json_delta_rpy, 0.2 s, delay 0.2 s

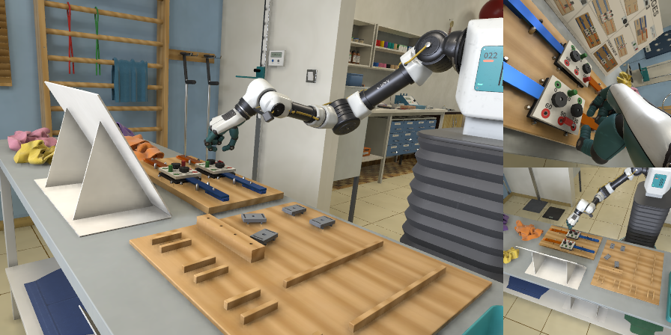R 488 -585 81, -7 -34 -94, 98 -21 1, 7, tips 17 32 106, 18 63 107, 6 43 73, -10 40 65, -21 39 59. Base. Camera 1134 333 315, -63 -74 -24, -77 63 7

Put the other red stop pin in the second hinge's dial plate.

{"arm": {"position": {"x": -0.4, "y": 2.1, "z": -2.5}, "rotation": {"roll": -5.8, "pitch": 0.5, "yaw": 4.4}, "grip": 0.09}}
